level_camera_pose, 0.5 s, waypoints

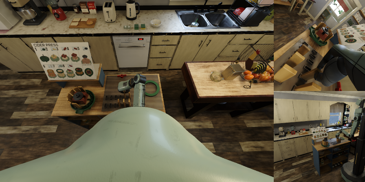R -114 799 447, -5 98 17, -100 -6 4, 0, tips 20 43 148, 22 67 150, 8 52 86, -14 48 76. Base. Camera 1743, 0 87 50, 100 0 0
R472700362495598517400494504000t500500500i500500500m500500500r500500500 B500500500

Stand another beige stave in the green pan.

R459687358497598518402494519000t501510498i502491497m500500494r500501495
